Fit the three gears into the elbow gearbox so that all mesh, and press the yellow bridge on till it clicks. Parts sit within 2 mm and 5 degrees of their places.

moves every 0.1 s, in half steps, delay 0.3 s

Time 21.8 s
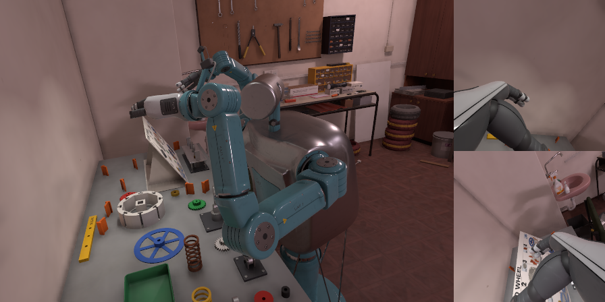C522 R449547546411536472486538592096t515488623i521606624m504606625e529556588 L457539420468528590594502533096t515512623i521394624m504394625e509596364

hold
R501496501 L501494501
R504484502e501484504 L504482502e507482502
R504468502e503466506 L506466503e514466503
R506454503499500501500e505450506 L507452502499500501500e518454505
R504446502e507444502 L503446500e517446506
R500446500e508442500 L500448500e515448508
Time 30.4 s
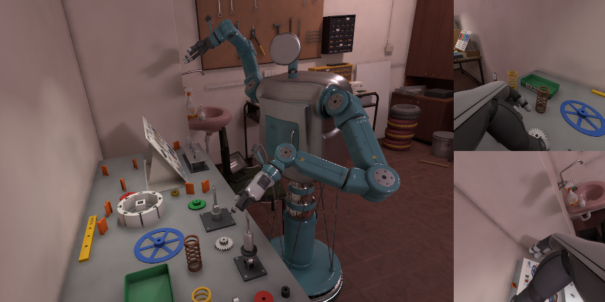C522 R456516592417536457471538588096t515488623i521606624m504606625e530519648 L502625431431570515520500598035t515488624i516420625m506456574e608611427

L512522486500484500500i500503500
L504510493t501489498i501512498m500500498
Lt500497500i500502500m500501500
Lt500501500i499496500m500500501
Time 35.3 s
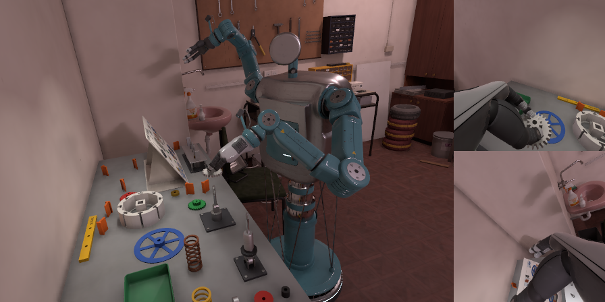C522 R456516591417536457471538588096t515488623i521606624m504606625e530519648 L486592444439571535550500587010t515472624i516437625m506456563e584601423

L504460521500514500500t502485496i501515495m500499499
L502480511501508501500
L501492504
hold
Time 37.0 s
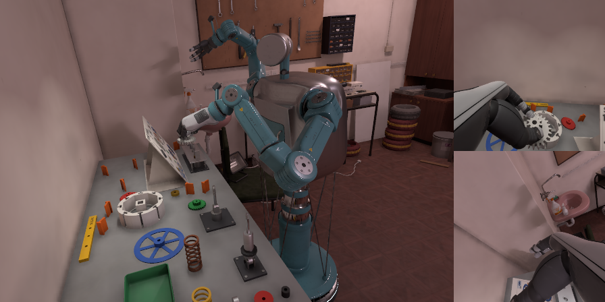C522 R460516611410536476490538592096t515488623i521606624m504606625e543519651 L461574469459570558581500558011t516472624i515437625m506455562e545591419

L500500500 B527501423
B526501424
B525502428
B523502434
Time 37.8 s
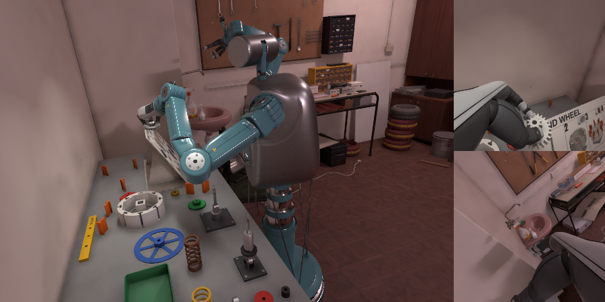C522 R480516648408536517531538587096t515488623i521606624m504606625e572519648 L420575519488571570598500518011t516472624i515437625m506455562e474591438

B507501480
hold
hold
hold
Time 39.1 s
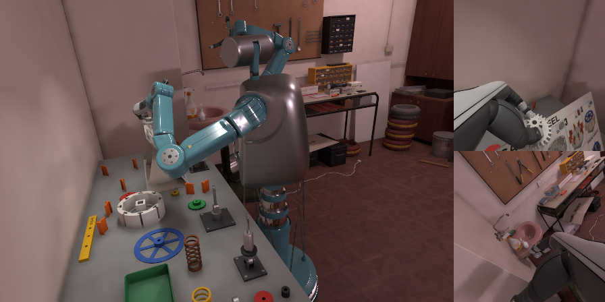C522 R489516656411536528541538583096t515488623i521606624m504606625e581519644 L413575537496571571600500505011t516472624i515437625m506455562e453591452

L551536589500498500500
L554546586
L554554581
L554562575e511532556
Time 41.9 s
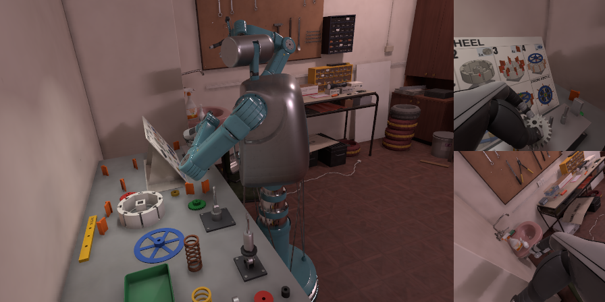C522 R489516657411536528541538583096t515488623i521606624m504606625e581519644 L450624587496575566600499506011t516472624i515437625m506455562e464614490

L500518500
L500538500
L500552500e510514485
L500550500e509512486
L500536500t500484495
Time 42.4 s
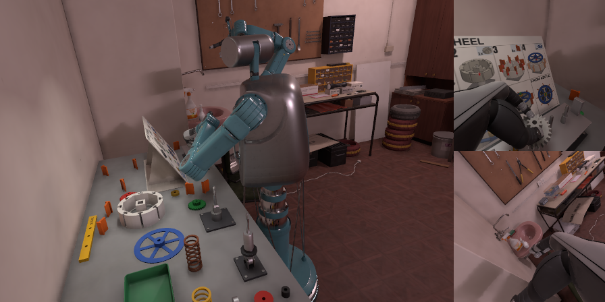C522 R489516657411536528541538583096t515488623i521606624m504606625e581519644 L450625587496575566600500506011t516472624i515438625m506455562e464615489

L500522500
L500514500
L500510500
L500506500
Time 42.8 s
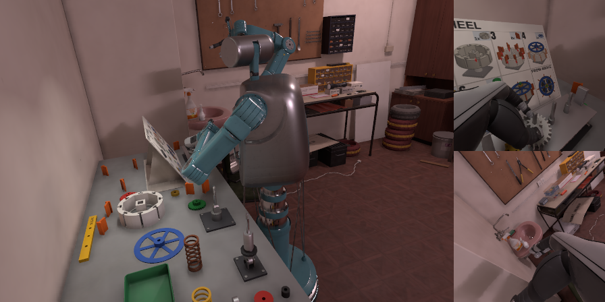C522 R489516657411536528541538583096t515488623i521606624m504606625e581519644 L450634587496575566600500506011t516472624i515437625m506455562e466618487

hold
hold
Lt501488497i502511497
L499498499t500496499i500504499
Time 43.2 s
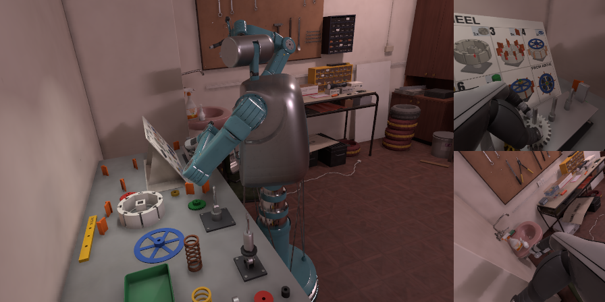C522 R489516657411536528541538583096t515488623i521606624m504606625e581519644 L450637587496575566600500506011t515472624i515437625m506455562e467618486

Lt500501500i500499500
L500494500t500501500i500499500
L499486499t500501500i500498500
L497472494500502500500t500502500i500498500
L491448481497510500500t500505500i500493500m500500502e472474485
L483426467497518500500t500511500i500488500e457458466
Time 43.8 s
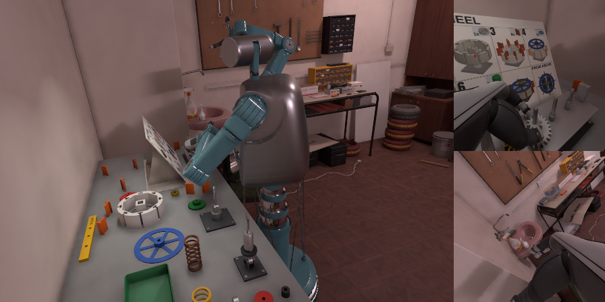C522 R489516657411536528541538583096t515488623i521606624m504606625e581519644 L450636586496575566600500507014t515474624i515436626m506455562e467618486

L477414453496526501500t500508500m500502507e451448448
L475412441494530503500m500502508e455442435
L475416433494530503500m500501508e461440424
L475422424496528501500e471438414
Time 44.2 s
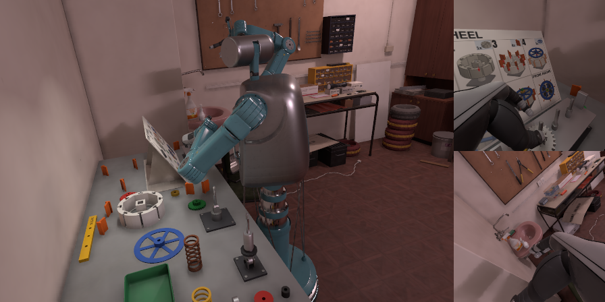C522 R489516657411536528541538583096t515488623i521606624m504606625e581519644 L449626583500576565600500500022t515479624i515428626m506455564e462614483

L478428416496526501500
L481434410496524501500m500500501
L486444406494522500500
L487454402494522500500
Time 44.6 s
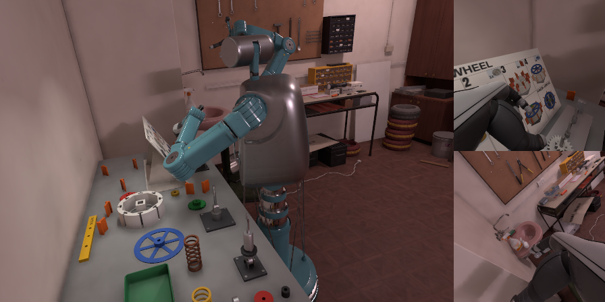C522 R489516657411536528541538583096t515488623i521606624m504606625e581519644 L444609569512578561598501480029t515484624i515422626m506457573e454602467

L490464396497520500500
L493472391497518500500
L498484390497518500500
L503494390497516500500
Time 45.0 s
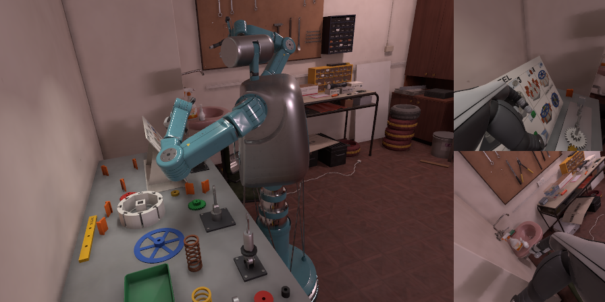C522 R489516657411536528541538583096t515488623i521606624m504606625e581519644 L441597550521580556593501464029t515484624i515422626m506457574e455591447

L507508391497514500500
L510518391497514500500
L514530393497514500500
L519540397497512500500
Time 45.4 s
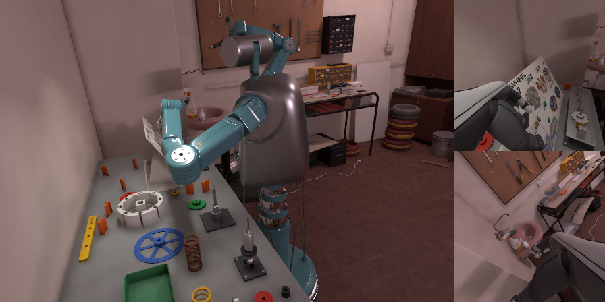C522 R489516657411536528541538583096t515488623i521606624m504606625e581519644 L441593527526581552588501453029t515484624i515422626m506457574e469583425

L523550404497512500500
L524558409497512500500
L525568416497510500500e560430488
L528574422497510500500e544456494
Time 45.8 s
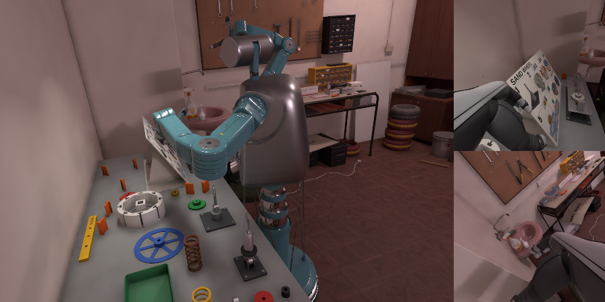C522 R489516656411536528541538583096t515488623i521606624m504606625e581519644 L444599504531582548583501445029t515484624i515422626m506457574e490569408

L528582430499508501500
L529586440499508501500
L527584456497508500500
L519572468497508500500
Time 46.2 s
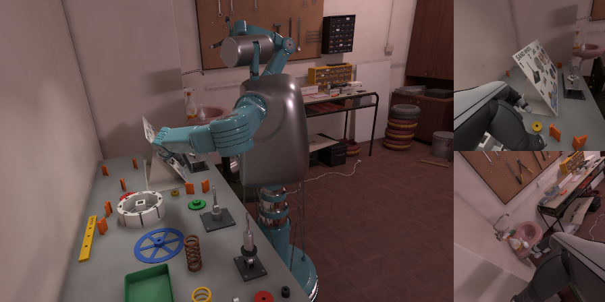C522 R489516657411536528541538583096t515488623i521606624m504606625e581519644 L449612487534583544579500439029t515484624i515422626m506457574e504554405

L512550483
L504526493
L501510499
hold
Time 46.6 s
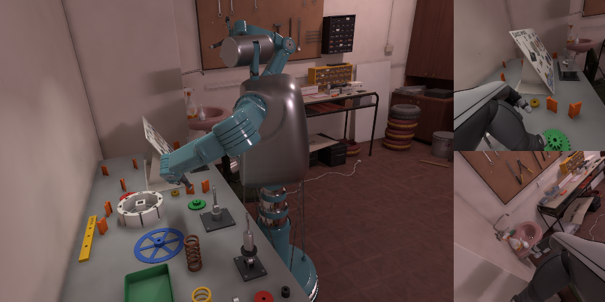C522 R489516657411536528541538583096t515488623i521606624m504606625e581519644 L454629476536583542576500435029t515484624i515422626m506457574e505555404

hold
hold
L503512509500502500500
L508530517500504500500
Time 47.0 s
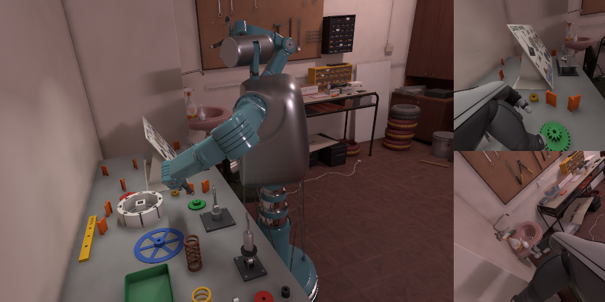C522 R489516657411536528541538583096t515488623i521606624m504606625e581519644 L455633475536584541576500435029t515484624i515422626m506457574e505556404

L515552530500506500500
L522568537500508500500
L524568535500508500500
L523556528
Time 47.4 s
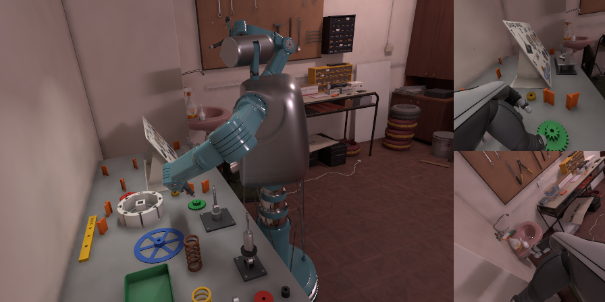C522 R489516657411536528541538583096t515488623i521606624m504606625e581519644 L455635477537584541575500434029t515484624i515422626m506457574e503558404

L516536520499504501500
L511522512
L504510504
hold
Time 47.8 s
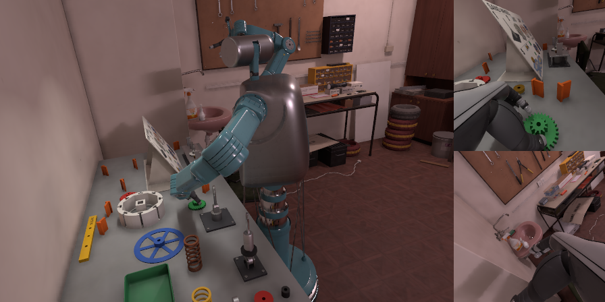C522 R489516657411536528541538583096t515488623i521606624m504606625e581519644 L460649484539583539571500430029t515484624i515422626m506457574e498568406

hold
L500500500
hold
Lt500495500i500505500
hold
Li500506500
Lt500496500i500506500
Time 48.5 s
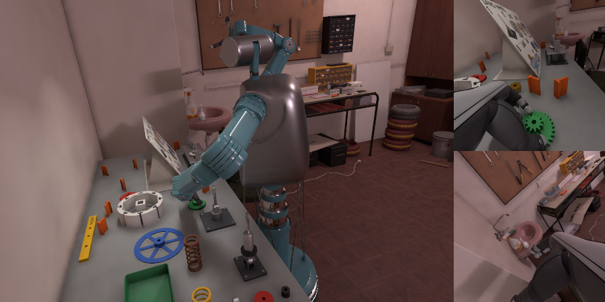C522 R489516657411536528541538583096t515488623i521606624m504606625e581519644 L461651485539584538571500429029t515484624i515422626m506457574e497570406

Li500506500
Lt500497500i500506500
Lt500496500i500506500
Lt500499500i500502500
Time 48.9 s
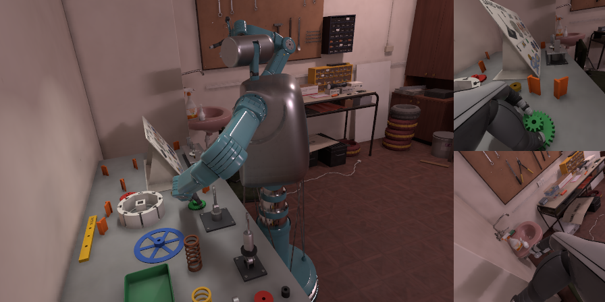C522 R489516657411536528541538583096t515488623i521606624m504606625e581519644 L461651485539584538571500429021t515479624i515429626m506457574e497570406

Lt501495499i501506498
Lt501489497i502512496m500500497
Lt501484496i502516495
Lm500500497
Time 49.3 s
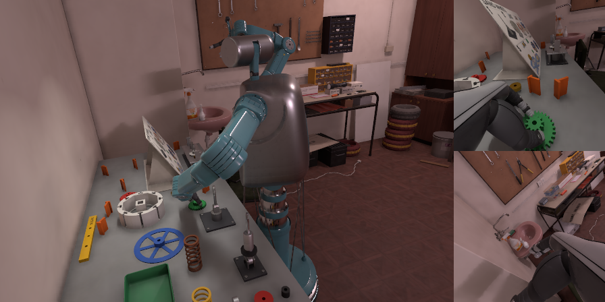C522 R489516657411536528541538583096t515488623i521606624m504606625e581519644 L461651485539584538571500429017t515477624i515433626m506457574e497570406

L499492501m500500497
L499478501m500500497
L490454504m500500497
L479428509500498500500
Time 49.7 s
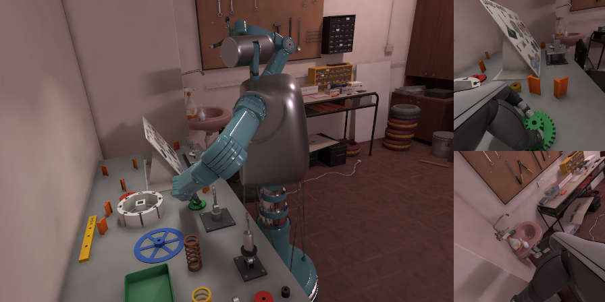C522 R489516657411536528541538583096t515488623i521606624m504606625e581519644 L461651485539584538571500429014t515476624i515436625m507457571e497570406

L471406519501496499500m500500497
L465396527501496499500
L462396538500496500500m500500497
L462400547500494500500
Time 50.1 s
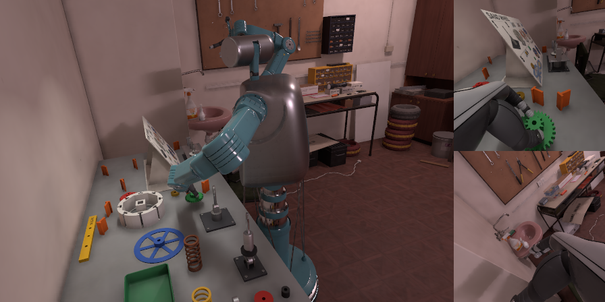C522 R489516657411536528541538583096t515488623i521606624m504606625e581519644 L458640487538584539571500430015t515476624i515436625m507457567e498566405

L463404554500494500500
L464406564501492499500m500499499
L467412573501492499500
L471420583501492501500
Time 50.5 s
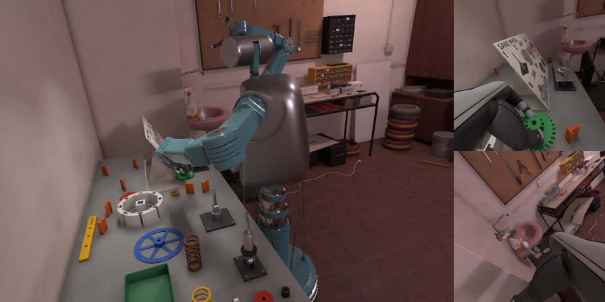C522 R489516657411536528541538583096t515488623i521606624m504606625e581519644 L451619495537584540574500432015t515476624i515436625m507457564e497564406

L475428590501492501500e408538554
L479436597500490500500e402528565
L483448604500490500500
L488460610501490499500
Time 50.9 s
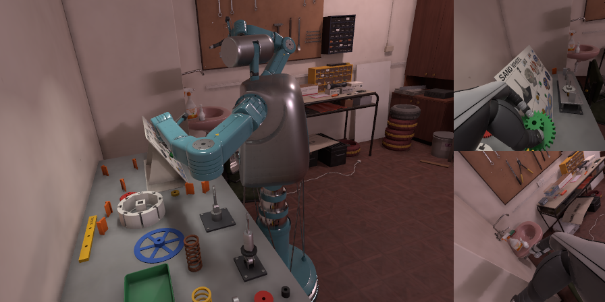C522 R489516656411536528542538583096t515488623i521606624m504606625e581519644 L444601511535584542577500436015t515476624i515436625m507456563e484573411

L494472613501488499500
L497486616501486501500
L502498619501486501500
L505512616501486501500
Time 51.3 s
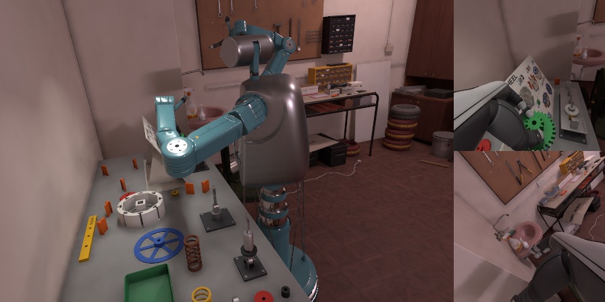C522 R489516657411536528542537583096t515488623i521606624m504606625e581519644 L441591533533584544581499442015t515476624i515436625m507456563e464578428

L508524613500486500500
L511536611500484500500e471514610
L512546609501482501500
L513556604501480501500
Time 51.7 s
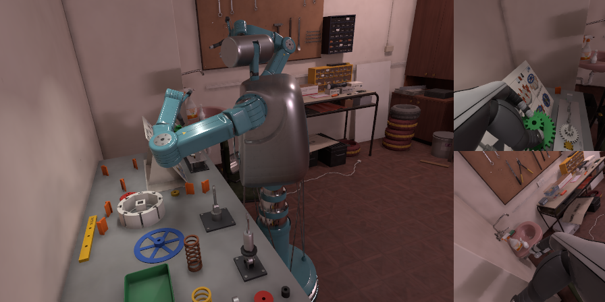C522 R489516657411536528542538583096t515488623i521606624m504606625e581519644 L441591557528584547586500450015t515476624i515436625m507456563e450580451

L516566598500480500500
L516576592500480500500
L516578581501478501500e522540584
L514576567501478501500
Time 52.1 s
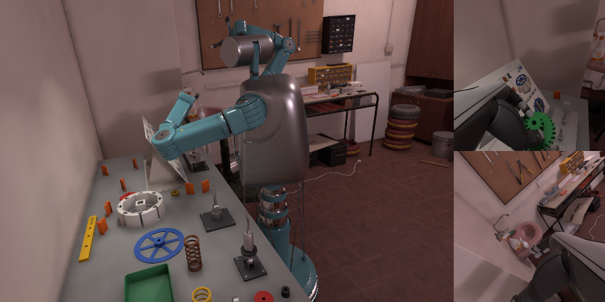C522 R489516657411536528542538583096t515488623i521606624m504606625e581519644 L444601580521584550592500461015t515476624i515436625m507456563e446584474

L510562548500484500500
L506542527500490500500
L501522510
hold
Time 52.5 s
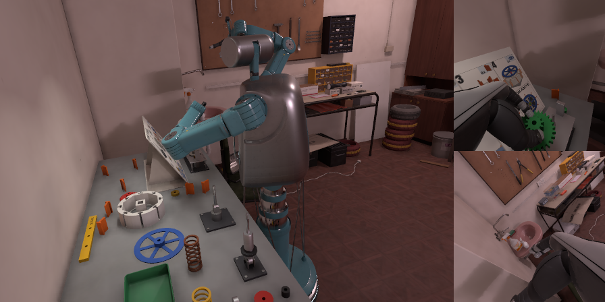C522 R489516657411536528542538583096t515488623i521606624m504606625e581519644 L446616596513584553597500475015t515476624i515436625m507456563e450592492

hold
hold
L500506500499498499500
L497512500497496497500
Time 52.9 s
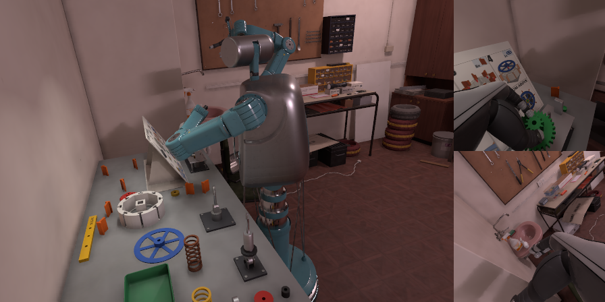C522 R489516657411536528541538583096t515488623i521606624m504606625e581519644 L447620598512584553598500478015t515476624i515436625m507456563e452595496

L497514500497496497500
L500512500
L500512500
L500512500
L500508500
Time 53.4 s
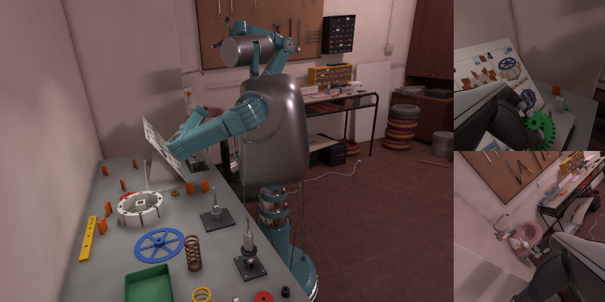C522 R489516657411536528541538583096t515488623i521606624m504606625e581519644 L446621598512584552598499480015t515476624i515436625m507456563e452596497

hold
hold
L500514500
L500530500
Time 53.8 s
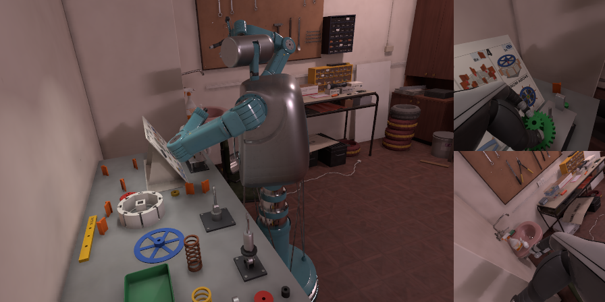C522 R489516657411536528541538583096t515488623i521606624m504606625e581519644 L446624598512584552598498480015t515476624i515436625m507456563e453597497

L500538500e506512495
L501536499
L501526499
L500520500
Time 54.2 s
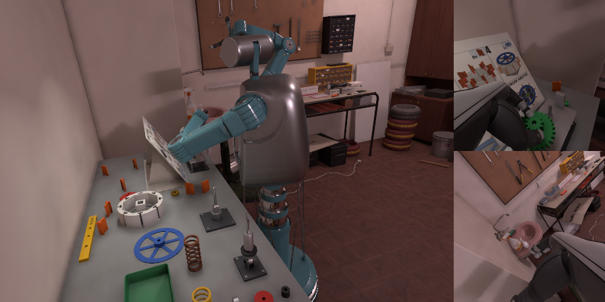C522 R489516657411536528541538583096t515488623i521606624m504606625e581519644 L446627598512584552598498480015t515476624i515436625m507456563e454598497

L500514500
L500510500
hold
L500502500
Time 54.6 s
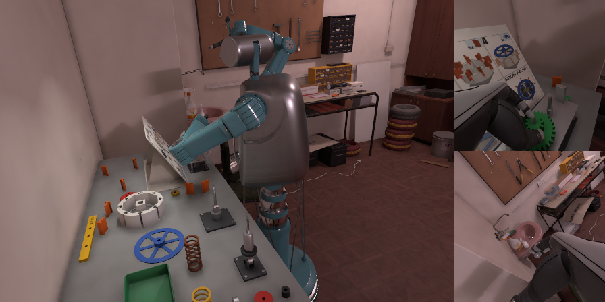C522 R489516657411536528541538583096t515488623i521606624m504606625e581519644 L446633598512584552598498480015t515475624i515435625m507456563e455600496

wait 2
Lt501492498i501507498
L500500500t499500500i500501500
L500498500t500501500i500499500
L500494500t500502500i500499500
L501484499t500502500i500498500
L499466496t500502500i500498500
